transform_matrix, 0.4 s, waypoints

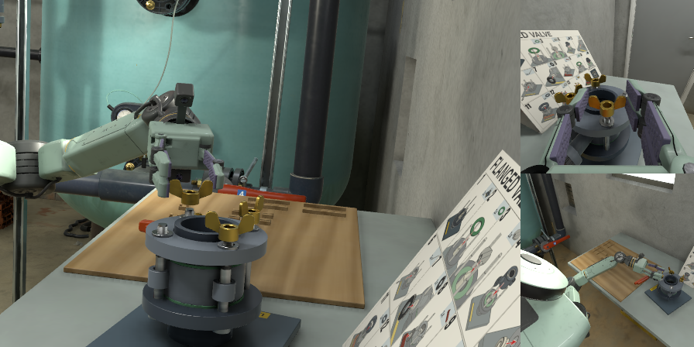R 764 -78 191, 32 -94 -14, -95 -33 0, 52. Base. Camera 921 -909 376, -9 98 -20, 99 10 8
matrix: 0.048 -0.945 0.322 0.764 -0.129 -0.326 -0.937 -0.078 0.991 0.004 -0.137 0.191; gripper: 0.052
base: 0.000 0.000 0.000

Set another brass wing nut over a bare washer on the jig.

matrix: 0.042 -0.946 0.322 0.764 -0.133 -0.325 -0.936 -0.079 0.990 -0.004 -0.139 0.187; gripper: 0.042
